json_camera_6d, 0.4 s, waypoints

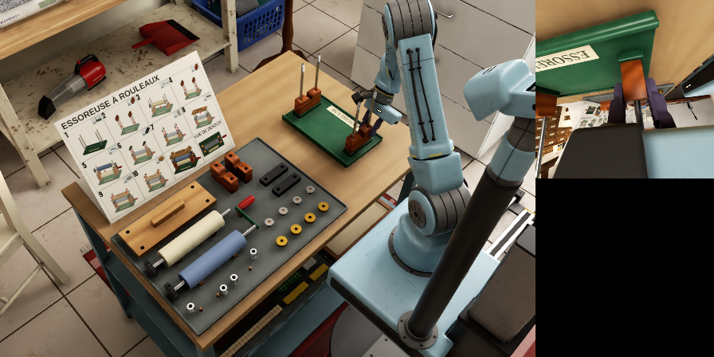R 280 -151 1533, -38 80 46, 67 59 -45, 25. Base. Camera 1168, 0 -62 -78
{"arm": {"position": [0.280, -0.151, 1.533], "rotation": [0.634, -0.137, 0.761, 0.672, 0.585, -0.454], "gripper": 0.025}, "base": [0.000, 0.000, 0.000]}

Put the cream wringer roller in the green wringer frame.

{"arm": {"position": [0.279, -0.151, 1.534], "rotation": [0.637, -0.141, 0.758, 0.672, 0.583, -0.456], "gripper": 0.036}, "base": [0.000, 0.000, 0.000]}
